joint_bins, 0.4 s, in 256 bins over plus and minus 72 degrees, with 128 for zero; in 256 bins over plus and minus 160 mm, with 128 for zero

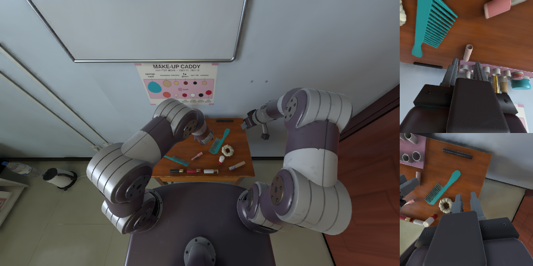R joints 15 -2 60 85 37 24 -72, 463 -243 917, 34 16 -93, 42 -91 -1, 22. L joints -36 20 57 81 -103 18 -44, 456 -19 823, 51 0 -86, -1 100 0, 39. Torso joints 683. Base. Head 0 57. Camera 12 -1 1545, 54 0 -84, 0 -100 0

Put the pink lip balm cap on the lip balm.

128 128 128 128 128 128 128 59 131 136 129 120 125 126 128 105 128 128 128 128 128 128
